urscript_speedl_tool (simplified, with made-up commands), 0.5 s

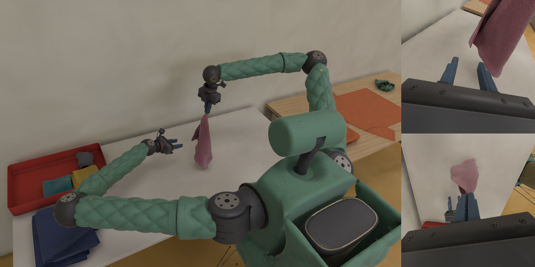R 104 793 1123, 0 100 0, 76 0 -65, 3. L -42 1021 1107, 71 35 61, 65 0 -76, 40. Base. Camera 1990, 6 65 76, 100 -9 0

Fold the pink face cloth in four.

right: speedl(in_tool([-0.002, 0.002, 0.004, -0.01, 0.00, 0.12]), a=5)
right: rq_move(255)
left: speedl(in_tool([0.003, 0.001, 0.012, 0.00, 0.01, -0.01]), a=5)
left: rq_move(163)
set_base([0.000, 0.000, 0.000])
